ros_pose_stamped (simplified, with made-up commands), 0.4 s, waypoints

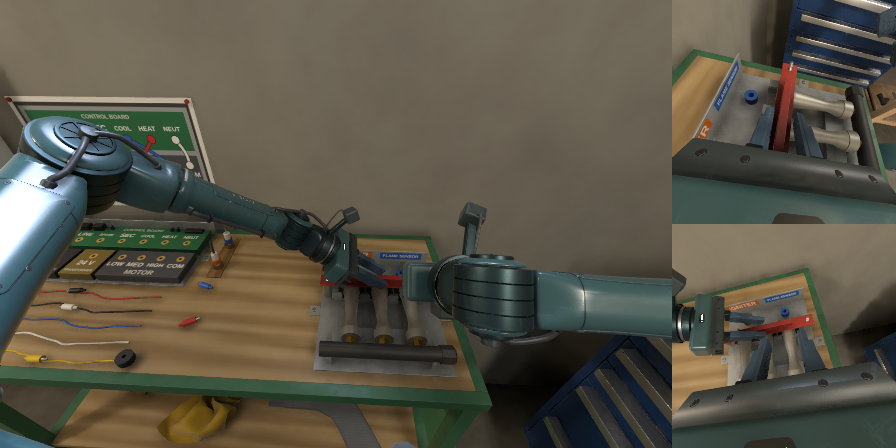R 458 -56 162, 74 12 -66, 16 -99 1, 37. L 529 18 70, 16 -81 -57, -98 -17 -3, 28. Base. Head 12 36. Camera 115 19 494, 79 18 -58, 22 -98 0
right_pose: {position: {x: 0.4585, y: -0.0565, z: 0.1616}, orientation: {x: -0.908, y: -0.077, z: -0.410, w: 0.030}}
right_gripper: {position: 0.0372}
left_pose: {position: {x: 0.5292, y: 0.0182, z: 0.0698}, orientation: {x: 0.673, y: -0.574, z: 0.364, w: 0.291}}
left_gripper: {position: 0.0283}
base: {forward: 0.0000, left: 0.0000, turn_left: 0.000}
head: {pan: 0.218, tilt: 0.621}

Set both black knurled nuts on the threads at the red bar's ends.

right_pose: {position: {x: 0.4584, y: -0.0564, z: 0.1617}, orientation: {x: -0.908, y: -0.077, z: -0.410, w: 0.030}}
left_pose: {position: {x: 0.5294, y: 0.0203, z: 0.0908}, orientation: {x: 0.673, y: -0.575, z: 0.364, w: 0.291}}
base: {forward: -0.0001, left: -0.0001, turn_left: 0.000}
head: {pan: 0.215, tilt: 0.621}
